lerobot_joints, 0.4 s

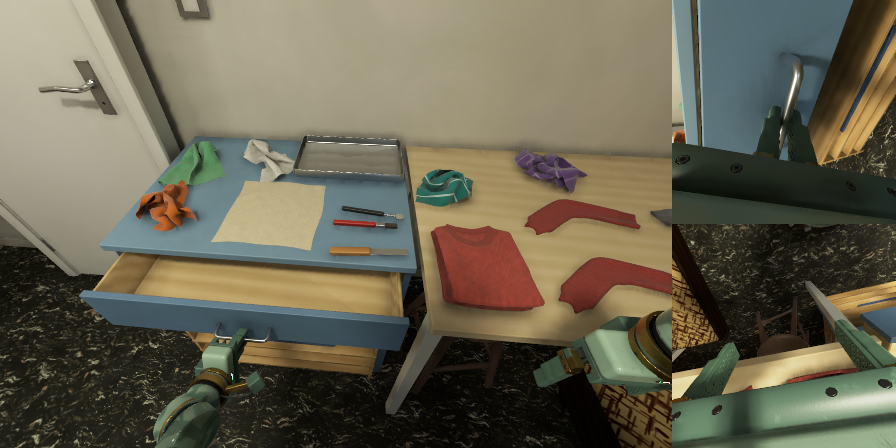R joints 9 49 2 141 164 164 145, 329 -329 881, 7 0 -100, 0 100 0, 110. L joints -16 0 0 104 11 -18 89, 429 240 679, 88 -2 -47, -47 0 -88, 10. Torso joints 279. Base. Head 5 45. Camera 172 7 1316, 70 6 -71, 9 -100 0
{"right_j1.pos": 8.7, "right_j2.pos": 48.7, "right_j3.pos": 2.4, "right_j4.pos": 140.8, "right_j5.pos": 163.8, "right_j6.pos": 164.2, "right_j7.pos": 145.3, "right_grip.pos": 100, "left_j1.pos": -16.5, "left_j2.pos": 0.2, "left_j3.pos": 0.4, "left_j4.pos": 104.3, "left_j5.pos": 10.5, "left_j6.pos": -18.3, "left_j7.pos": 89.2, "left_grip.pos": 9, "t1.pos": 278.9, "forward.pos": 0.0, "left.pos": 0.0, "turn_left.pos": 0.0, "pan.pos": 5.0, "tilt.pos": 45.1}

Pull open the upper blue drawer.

{"right_j1.pos": 8.5, "right_j2.pos": 48.6, "right_j3.pos": 2.3, "right_j4.pos": 140.9, "right_j5.pos": 163.7, "right_j6.pos": 164.1, "right_j7.pos": 145.3, "right_grip.pos": 100, "left_j1.pos": -26.2, "left_j2.pos": 0.8, "left_j3.pos": 0.2, "left_j4.pos": 108.8, "left_j5.pos": 9.7, "left_j6.pos": -12.5, "left_j7.pos": 87.6, "left_grip.pos": 0, "t1.pos": 279.8, "forward.pos": 0.0, "left.pos": 0.1, "turn_left.pos": 0.0, "pan.pos": 5.0, "tilt.pos": 45.1}
